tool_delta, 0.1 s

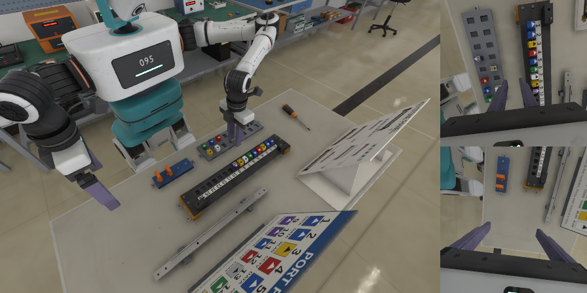R -297 431 247, 0 100 0, 61 0 -79, 128. L 49 578 523, 0 100 -1, 62 -1 -79, 32. Base. Camera 679, -1 76 65, 100 1 0

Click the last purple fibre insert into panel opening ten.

R500500500500500500500 L532456501501500500500 B500500500
